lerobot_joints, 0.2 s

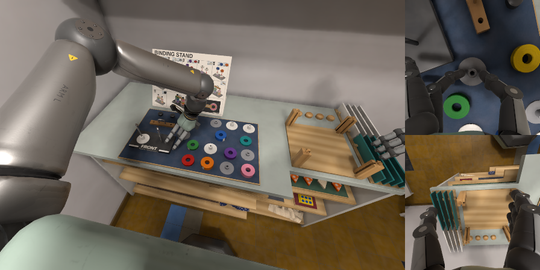R joints -20 129 12 96 -73 35 23, 473 -505 240, 0 0 -100, 0 100 0, 126, tips 0 -75 145, 23 74 147, 0 74 147, -23 74 147. L joints 107 15 -129 90 -71 3 -43, 590 198 36, 14 31 -94, 91 -41 0, 24, tips 0 21 145, 23 -99 132, 0 -21 146, -23 -100 132. Torso joints 674. Base. Head 12 50. Camera 131 14 596, 63 13 -77, 20 -98 0
{"right_j1.pos": -20.0, "right_j2.pos": 129.2, "right_j3.pos": 12.4, "right_j4.pos": 96.4, "right_j5.pos": -72.6, "right_j6.pos": 34.7, "right_j7.pos": 23.3, "right_grip.pos": 100, "right_thumb_x.pos": 0.0, "right_thumb_y.pos": -75.3, "right_thumb_z.pos": 145.1, "right_index_x.pos": 23.0, "right_index_y.pos": 73.6, "right_index_z.pos": 146.7, "right_middle_x.pos": 0.0, "right_middle_y.pos": 73.6, "right_middle_z.pos": 146.7, "right_ring_x.pos": -23.0, "right_ring_y.pos": 73.6, "right_ring_z.pos": 146.7, "left_j1.pos": 107.2, "left_j2.pos": 15.1, "left_j3.pos": -129.0, "left_j4.pos": 90.0, "left_j5.pos": -70.7, "left_j6.pos": 3.1, "left_j7.pos": -42.6, "left_grip.pos": 19, "left_thumb_x.pos": 0.0, "left_thumb_y.pos": 20.9, "left_thumb_z.pos": 144.7, "left_index_x.pos": 23.0, "left_index_y.pos": -99.0, "left_index_z.pos": 132.4, "left_middle_x.pos": 0.0, "left_middle_y.pos": -20.7, "left_middle_z.pos": 146.1, "left_ring_x.pos": -23.0, "left_ring_y.pos": -100.0, "left_ring_z.pos": 131.6, "t1.pos": 674.1, "forward.pos": 0.0, "left.pos": 0.0, "turn_left.pos": 0.0, "pan.pos": 11.5, "tilt.pos": 50.0}

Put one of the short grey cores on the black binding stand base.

{"right_j1.pos": -20.0, "right_j2.pos": 129.2, "right_j3.pos": 12.4, "right_j4.pos": 96.4, "right_j5.pos": -72.6, "right_j6.pos": 34.7, "right_j7.pos": 23.3, "right_grip.pos": 100, "right_thumb_x.pos": 0.0, "right_thumb_y.pos": -75.3, "right_thumb_z.pos": 145.1, "right_index_x.pos": 23.0, "right_index_y.pos": 73.6, "right_index_z.pos": 146.8, "right_middle_x.pos": 0.0, "right_middle_y.pos": 73.6, "right_middle_z.pos": 146.8, "right_ring_x.pos": -23.0, "right_ring_y.pos": 73.6, "right_ring_z.pos": 146.8, "left_j1.pos": 107.0, "left_j2.pos": 15.1, "left_j3.pos": -129.1, "left_j4.pos": 89.9, "left_j5.pos": -70.4, "left_j6.pos": 2.8, "left_j7.pos": -42.5, "left_grip.pos": 12, "left_thumb_x.pos": 0.0, "left_thumb_y.pos": 15.9, "left_thumb_z.pos": 144.7, "left_index_x.pos": 23.0, "left_index_y.pos": -102.5, "left_index_z.pos": 129.0, "left_middle_x.pos": 0.0, "left_middle_y.pos": -16.7, "left_middle_z.pos": 146.1, "left_ring_x.pos": -23.0, "left_ring_y.pos": -103.2, "left_ring_z.pos": 128.5, "t1.pos": 674.1, "forward.pos": 0.0, "left.pos": -0.1, "turn_left.pos": 0.0, "pan.pos": 11.4, "tilt.pos": 50.0}
